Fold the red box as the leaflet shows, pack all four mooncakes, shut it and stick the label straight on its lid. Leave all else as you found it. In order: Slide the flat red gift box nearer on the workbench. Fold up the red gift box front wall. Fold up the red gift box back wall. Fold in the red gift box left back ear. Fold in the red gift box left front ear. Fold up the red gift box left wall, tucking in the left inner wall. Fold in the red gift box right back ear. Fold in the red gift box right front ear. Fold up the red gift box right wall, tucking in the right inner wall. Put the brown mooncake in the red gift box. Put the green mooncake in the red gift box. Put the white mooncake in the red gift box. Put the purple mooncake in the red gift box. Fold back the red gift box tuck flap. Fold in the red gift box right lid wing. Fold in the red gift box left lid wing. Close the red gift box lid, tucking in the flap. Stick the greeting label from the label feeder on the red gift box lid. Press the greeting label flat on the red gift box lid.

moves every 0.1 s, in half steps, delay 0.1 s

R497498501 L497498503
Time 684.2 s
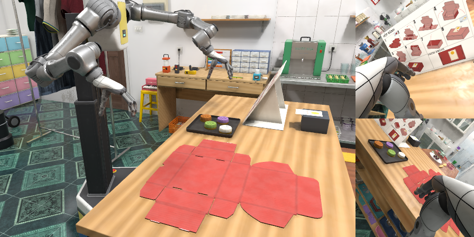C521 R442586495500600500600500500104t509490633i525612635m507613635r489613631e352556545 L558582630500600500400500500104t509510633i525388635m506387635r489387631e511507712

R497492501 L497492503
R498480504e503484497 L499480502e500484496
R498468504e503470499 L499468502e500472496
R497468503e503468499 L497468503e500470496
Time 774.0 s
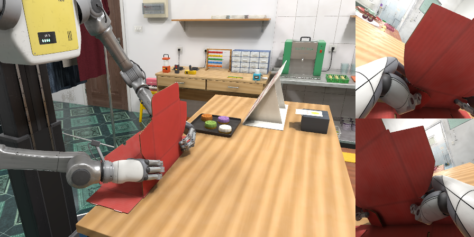C521 R480616446550545573586474456000t521560628i524573635m507570635r488567631e350576411 L500615486465534413407500537004t518457631i524438633m506435633r489434631e440572601

R494516508500500504500t501515491 Lt499486495i499509497m500504499
Rt501515491 Lt499484494i499511496m500504499r500502500
Rt501515491 Lt499483493i499512496m500505499r500502500
Rt501515491 Lt499481492i498513495r500505498
Rt501515491 Lt499480492m499506498r500505498
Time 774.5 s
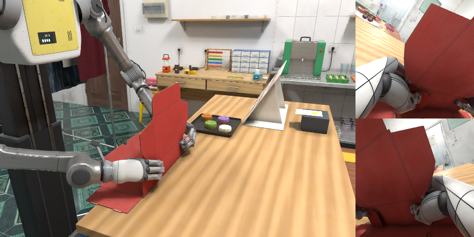C521 R480616445551546573586474456000t521560628i524573635m507570635r488567631e350576411 L500615486465534413407500537002t518456631i525438634m507437634r489437631e441572600

Rt501515491 L498500495500502500500t499486495i499509497m499504498r500503499
Rt501515491 L501500498501504503500t500497499i500502500m500501500r500500501
Rt501515491 L504498502504506506500t500500499i501499500m501499500r500499500e523490503
Rt501515491 L501498507t500500499r500498500
Rt501515491 L499498513t500500499i500499500m500498500
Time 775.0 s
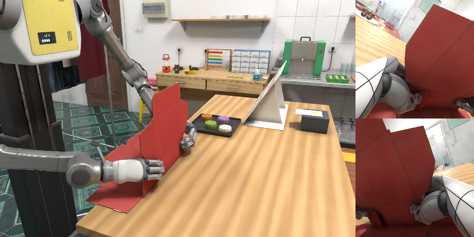C521 R480616445551546573586474456000t521560628i524573635m507570635r488567631e350576411 L501615486462534414408497539004t517458632i525438634m507437634r489436632e443571601

Rt501515491 L496498520i500499500m500498500r500498500
Rt501515491 L496498524t500503500i500496500m500496500r500496500
Rt501515491 L501498529500496500500t498510501i500491500m500492500r500490500
Rt501515490 L505498533500492500500t497518502i500485500m500488500r500487499
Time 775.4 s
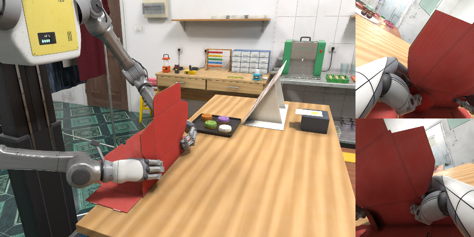C521 R480616446551546573586474456000t521560628i524573635m507569635r488566631e350576412 L500615489462535414408497540010t517460631i525434634m507433634r489433632e443570604

Rt501515490 L507498538500490500500t496521502i499483500m499486500r500487499
Rt501515491 L504496545502492496500t498514502i500489501m500489501r500490500
Rt501515491 L496490559508498486500i500496501m500495501
Rt501515491 L482482566516502479500
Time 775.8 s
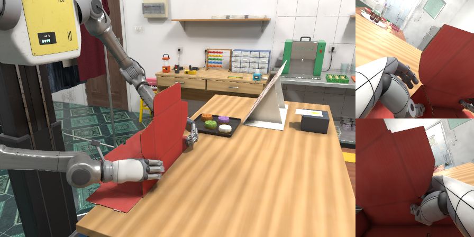C521 R480616446550546573586474457000t521560627i524573635m507569635r488566631e350576411 L502615497467536412406497534048t513481634i525416635m507418635r489418631e438570609

Rt501516491 L461474555523498477500i500501500
Rt501516491 L443470540526496476500
Rt501515491 L435468533526494476500
Rt501515491 L434470530525494478500
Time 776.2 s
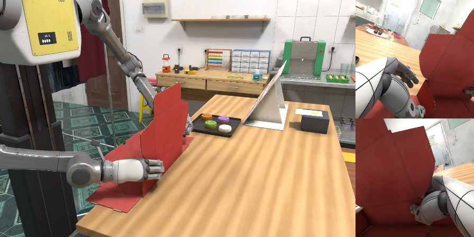C521 R480616446551546573586474457000t521560627i524573635m507569635r488566631e350576411 L495610509476554419406507533050t513482634i525416635m507417635r489415631e433562624

Rt501515491 L434474530525494478500
Rt501515491 L432476531525496478500
Rt501515491 L431480533525496478500e495452541
Rt501515491 L431486533525494478500e490462533
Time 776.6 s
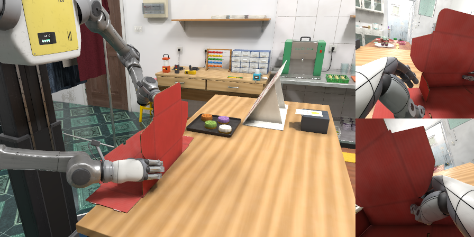C521 R480616446550546573586474457000t521560627i524573635m507569635r488566631e350576411 L482605517491571430406517530050t513482634i525416635m507417635r489415631e431551636

Rt501515491 L432492531525494478500e481478524
Rt501515491 L430500530525494478500e469492517
Rt501515491 L430510530527494479500
Rt501515491 L435524528527494479500
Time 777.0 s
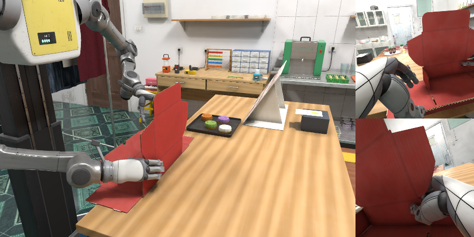C521 R480616446550546573586474457000t521560627i524573635m507569635r488566631e350576411 L468604525507583445408527530050t513482634i525416635m507417635r489415631e427545642

Rt501515491 L443540525527496479500
Rt501515491 L453554518527496479500
Rt501515491 L469566510528494477500e456548470
Rt501515491 L487572501526494476500e468554458
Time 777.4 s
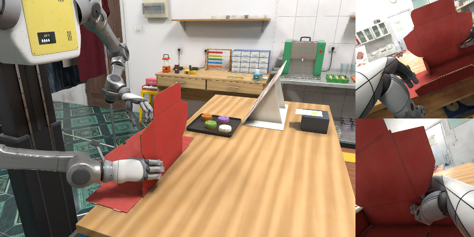C521 R480616446550546573586474457000t521560627i524573635m507569635r488566631e350576411 L457611531523590463412536532050t513482634i525416635m507417635r489415631e415550641

Rt501515491 L508570492525494478500e481558448
Rt501515491 L526560485523494482500e496554446
Rt501515491 L544538475516496489500e515540452
Rt501515491 L555512470e529526465
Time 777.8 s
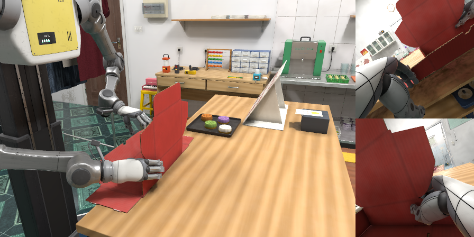C521 R480616446551546573586474457000t521560627i524573635m507569635r488566631e350576411 L458626531539590480417544535050t513482634i525416635m507417635r489415631e411562631

Rt501515491 L555488470m500499500e533516475
Rt501515491 L545474467e531512479
Rt501515491 L533468460502500505500
Rt501515491 L523464453503500508500
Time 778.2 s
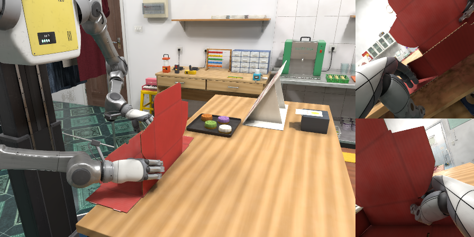C521 R480616446550546573586474457000t521560627i524573635m507569635r488566631e350576411 L469625524540590483418544536050t513482634i525417635m507416635r489415631e417566625

Rt501515491 L507464449505500513500
Rt501515491 L495466447508500517500e525526454
Rt501515491 L486468448510500522500e527526449
Rt501515491 L478474451511500525500e524526445
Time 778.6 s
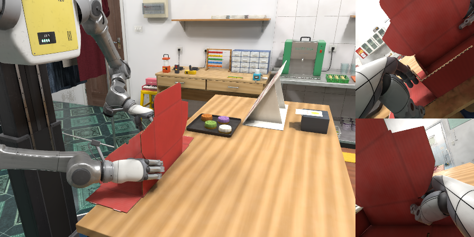C521 R480616446550546573586474457000t521560627i524573635m507569635r488566631e350576411 L471619514532594486414535537050t513482634i525417635m507416635r489415631e422571617

Rt501515491 L474480460509500524500e516524448
Rt501515491 L472486470510500522500e511520455
Rt501515491 L472490475509500519500e510516458
Rt501515491 L476494481508500517500t501497500i500502500m500503500r500503500
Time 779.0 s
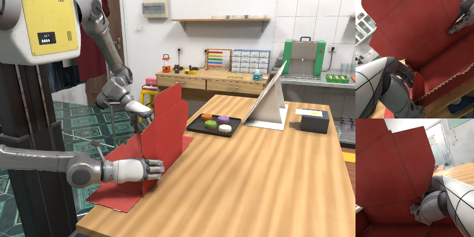C521 R480616446550546573586474457000t521560627i524573635m507569635r488566631e350576411 L466615505515599493409517539050t513482634i525417635m507416635r489415631e425575606

Rt501515491 L485498485504500511500t501494500i500500501m500506500r500506500
Rt501515491 L492502488504500506500t502491500i500499500m500509500r500509500
Rt501515491 L495506491502500505500t502490500i500499500m500510500r500510500
Rt501515491 L495504491502500505500t500496499i500505499m500500499r500503500
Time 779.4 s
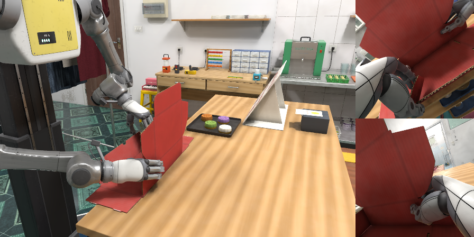C521 R480616446550546573586474457000t521560627i524573635m507569635r488566631e350576411 L462614502507600497408507539042t514477634i525416636m507422635r489421632e426578600

Rt501515491 L496504489t501485496i499514498m500500499
Rt501515491 L496504489501500503500t501481494i499517497m500501498
Rt501515491 L495504491502500505500t499491497i500507499m500501499
Rt501515491 L495502491502500505500t499493498i500505499m500505499r500503500
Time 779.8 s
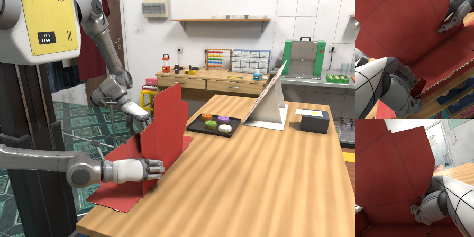C521 R480616446550546573586474457000t521560627i524573635m507569635r488566631e350576411 L461616500504600499408504539023t516465632i524427634m507425634r489424632e426579597

Rt501515491 L496502489500500504500t497497500i500503500r500506500
Rt501515491 L498502490501500503500t498498500i500503500m500502500r500503500
Rt501515491 L503498497t499500500i500499500m500498500r500498500
Rt501515491 L507494503t500501499i500497500m500496500r500495500
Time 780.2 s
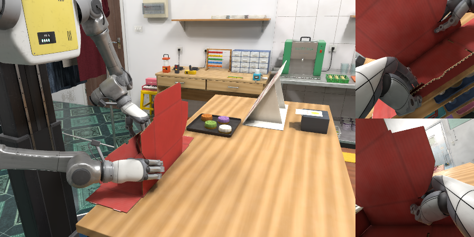C521 R480616446550546573586474457000t521560627i524573635m507569635r488566631e350576411 L460616498501600500408501539015t517462632i524432634m507430633r489429632e427580595

Rt501515491 L508492506i500497500m500496500r500495500
Rt501515491 L510490507t500500499i500498500m500497500
Rt501515491 L511490505t500500499i500499500m500498500r500498500
Rt501515491 L513484506t500502500i500496500m500496500r500496500
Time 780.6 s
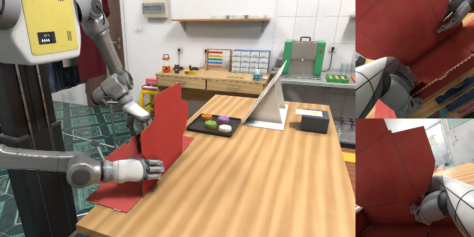C521 R480616446550546573586474457000t521560627i524573635m507569635r488566631e350576411 L461615498501600500408501539023t516465631i524428634m507425633r489423632e428579595

Rt501515491 L514466504t498511502i500491501m500493501r500493500e523496497
Rt501515491 L516448503t497515502i500488501
Rt501515491 L517442501t497516502i501489501m500496501
Rt501515491 L514448502i501496501m500498501
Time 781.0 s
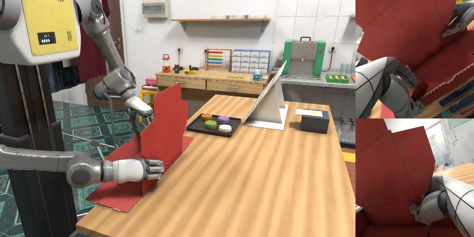C521 R480616446550546573586474457000t521560627i524573635m507569635r488566631e350576411 L464608499501600500408501539042t514476633i524418635m507418634r489417632e431578594

Rt501515491 L508470501t500502501i500502501
Rt501515491 Lt500498500i500503500
Rt501515491
Rt501515491
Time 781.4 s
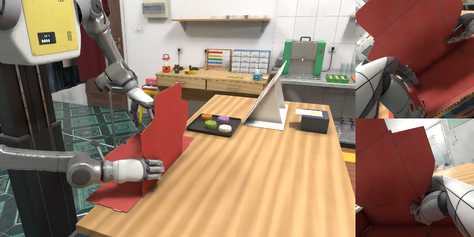C521 R480616446550546573586474457000t521560627i524573635m507569635r488566631e350576411 L467601499501600500408501539051t513484634i525416636m507417635r489416632e434578593

Rt501515491 Lt500499500
Rt501515491 L499498502
Rt501515491
Rt501515491
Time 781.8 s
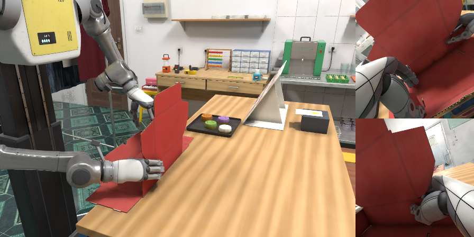C521 R480616446550546573586474457000t521560627i524573635m507569635r488566631e350576411 L467601499501600500408501539050t513482634i525416635m507417635r489416632e434578593

Rt501515491 L501500503
Rt501515491
Rt501515491
Rt501515491 L499500502499500502500t500501500m500499500r500499500
R494516504t501515491 L498498525488498501500t499504500i500496500m500496500r500496500
